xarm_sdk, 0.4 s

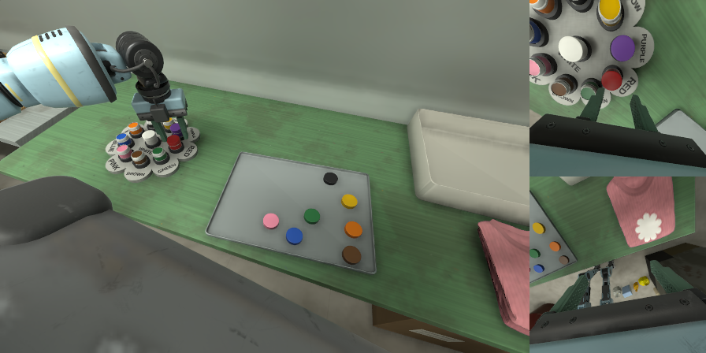R 394 -303 1083, 0 0 -100, 0 -100 0, 110. L 483 450 928, 0 0 -100, 59 -81 0, 47. Base. Head 25 52. Camera 176 32 1320, 56 26 -78, 42 -91 0
right.set_servo_cartesian([394.0, -302.8, 1083.4, -180.0, 0.0, 0.0])
right.set_gripper_position(850)
left.set_servo_cartesian([483.4, 450.0, 927.9, 180.0, -0.2, 36.1])
left.set_gripper_position(361)
base.move(0.0, 0.0, 0.0)
head.move(24.9, 51.7)

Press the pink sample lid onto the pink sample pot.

right.set_servo_cartesian([394.3, -302.8, 1083.1, -180.0, 0.0, 0.0])
left.set_servo_cartesian([456.3, 355.1, 920.4, 180.1, -0.1, 36.1])
